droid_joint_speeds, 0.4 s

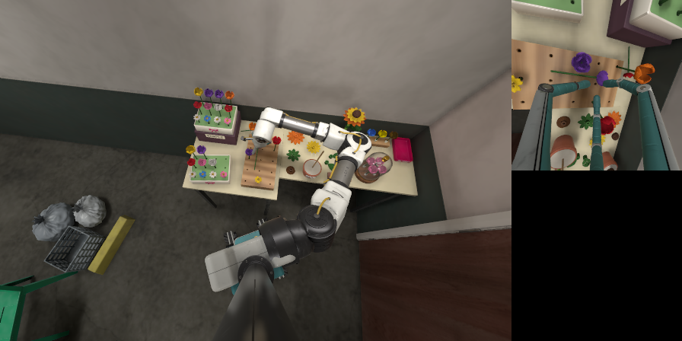R joints 65 56 -72 110 -121 82 -80, 531 -219 176, 32 -4 -95, 64 -73 24, 29, tips 0 -21 199, 18 10 199, -18 10 199. Torso joints 478. Base. Camera 30 -28 1177, 34 -12 -93, -34 -94 0

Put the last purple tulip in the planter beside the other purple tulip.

[-0.06, -0.03, 0.12, -0.29, 0.21, -0.02, 0.39, 0.83, 0.000, 0.000, 0.000, 0.000, 0.000, 0.000, 0.000, 0.000, 0.000, 0.000, 0.000, 0.000, 0.000]
